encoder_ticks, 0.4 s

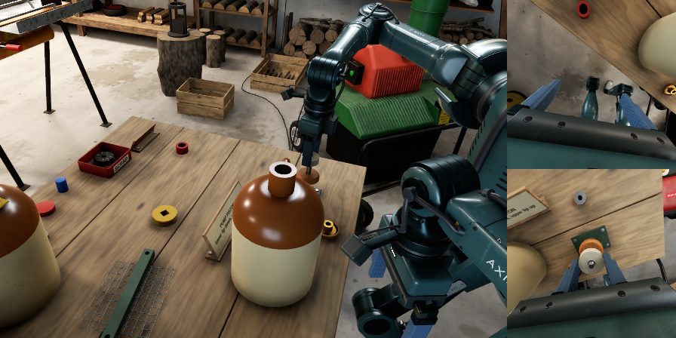R joints 105 63 -107 123 -87 83 -91, 378 -256 139, 1 -1 -100, -50 -86 0, 43. L joints 96 56 -84 125 99 -97 70, 357 202 200, 0 0 -100, 0 -100 0, 110. Torso joints 331. Base. Camera 589 525 665, -8 -81 -58, -100 6 4
3243,2766,828,3443,1057,2997,1007,43,3139,2685,1094,3475,3177,944,2848,110,331,0,0,2048

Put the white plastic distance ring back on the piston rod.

3241,2765,828,3446,1056,2996,1011,39,3140,2684,1095,3475,3178,943,2849,110,331,0,0,2048
